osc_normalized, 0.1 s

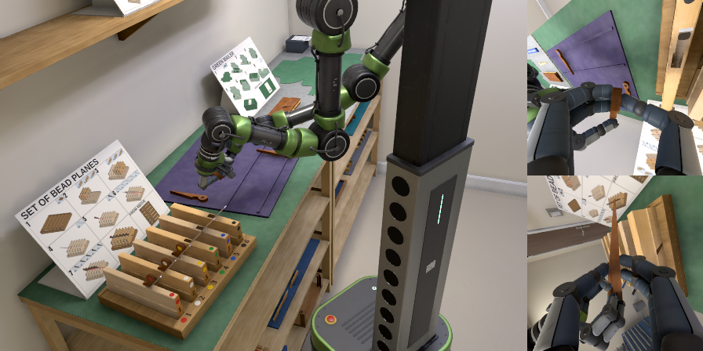R 304 503 218, -10 88 -46, -1 -46 -89, 11, tips 0 -15 146, 12 13 147, -12 13 147. L 249 503 213, 41 -39 -82, -6 89 -45, 5, tips 0 12 128, 12 -10 130, -12 -10 130. Base. Camera -782 1038 972, 69 -47 -55, -60 -80 -8

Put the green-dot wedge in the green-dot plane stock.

[-0.004, -0.001, 0.000, 0.000, 0.000, 0.000, 0.79, 0.000, -0.014, 0.001, 0.000, 0.015, 0.002, 0.000, 0.015, 0.001, 0.000, 0.000, 0.000, 0.000, 0.000, 0.000, 1.00, 0.000, 0.000, 0.000, 0.000, 0.000, 0.000, 0.000, 0.007, -0.003, 0.000, 0.000, 0.000]
